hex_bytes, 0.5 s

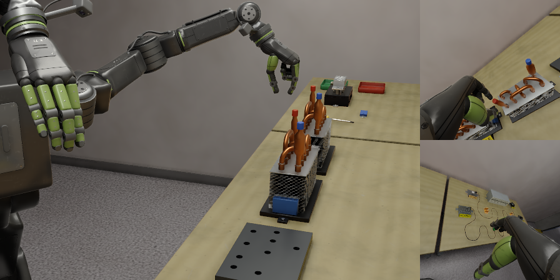R -222 230 745, 0 100 0, 59 0 -81, 96, tips 15 -12 123, 21 106 124, 4 106 125, -13 107 122, -28 104 102. L 201 319 1413, 1 100 0, -95 1 32, 12, tips 15 -28 124, 15 -66 126, 6 -44 71, -10 -41 63, -22 -40 57. Base. Camera 610, 0 31 95, 100 0 0

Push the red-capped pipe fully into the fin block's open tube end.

80F80180180080080000080080080080080080080080080080080080080080080082686F7C8800800800D958008008008008008008017FF8158007FA82A8057FD819800800800
